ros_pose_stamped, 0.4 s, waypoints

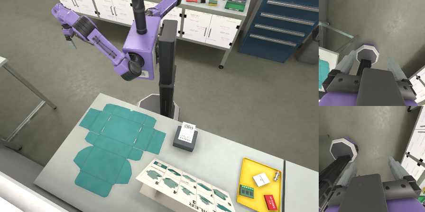R 186 -595 250, 0 0 -100, 0 -100 0, 94. L 535 -12 235, 0 0 -100, 0 -100 0, 94. Base. Camera -207 841 958, 10 -50 -86, -99 -16 -2
right_pose: {position: {x: 0.1864, y: -0.5947, z: 0.2500}, orientation: {x: 1.000, y: 0.000, z: 0.000, w: 0.000}}
right_gripper: {position: 0.0940}
left_pose: {position: {x: 0.5345, y: -0.0124, z: 0.2347}, orientation: {x: -1.000, y: 0.000, z: 0.000, w: 0.000}}
left_gripper: {position: 0.0940}
base: {forward: 0.0000, left: 0.0000, turn_left: 0.000}

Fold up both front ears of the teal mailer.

right_pose: {position: {x: 0.1881, y: -0.5944, z: 0.2498}, orientation: {x: 1.000, y: 0.000, z: 0.000, w: 0.000}}
left_pose: {position: {x: 0.5343, y: -0.0108, z: 0.2355}, orientation: {x: -1.000, y: 0.000, z: 0.000, w: 0.000}}
base: {forward: -0.0009, left: -0.0001, turn_left: 0.189}
